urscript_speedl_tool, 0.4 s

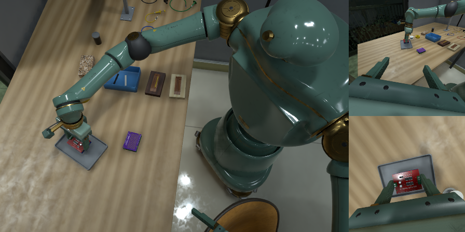R -339 927 321, -14 97 -21, -84 0 54, 68. L 32 767 29, -72 36 59, 69 27 67, 91. Camera 984, 1 91 41, 100 -1 0

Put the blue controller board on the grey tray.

speedl(in_tool([-0.004, 0.001, 0.008, 0.00, 0.00, 0.00]), a=5) # right
rq_move(121) # right
speedl(in_tool([0.000, 0.000, 0.000, 0.00, 0.00, 0.00]), a=5) # left
rq_move(45) # left
